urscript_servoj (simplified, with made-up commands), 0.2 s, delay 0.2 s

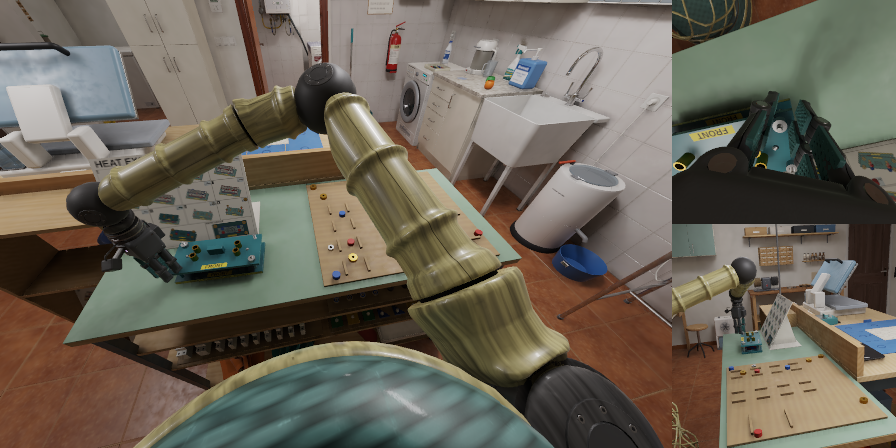R joints 110 -3 72 94 -70 -71 -49, 595 296 80, 0 -1 -100, 65 76 0, 25. Torso joints 607. Base. Head -19 46. Camera 127 -27 597, 66 -23 -72, -33 -94 0
servoj([1.9185, -0.0532, 1.2511, 1.6361, -1.2276, -1.2369, -0.8567])
rq_move(198)
set_torso([0.607])
set_base([0.000, 0.000, 0.0000])
set_head([-0.3371, 0.7962])

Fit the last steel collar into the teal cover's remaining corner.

servoj([1.9712, 0.0480, 1.2697, 1.7355, -1.2043, -1.2568, -0.8049])
set_base([0.000, 0.000, 0.0003])
